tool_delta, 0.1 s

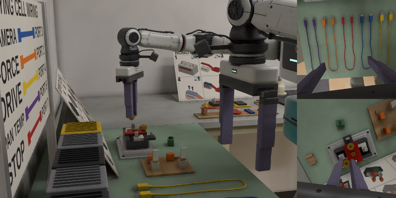R -63 304 1159, 1 100 0, -35 1 -94, 22. L 176 239 627, 0 100 0, -24 0 97, 128. Base. Camera 420, 0 21 98, 100 2 0

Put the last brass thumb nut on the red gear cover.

R495532506499499469490 L500500500500500500500 B500500500
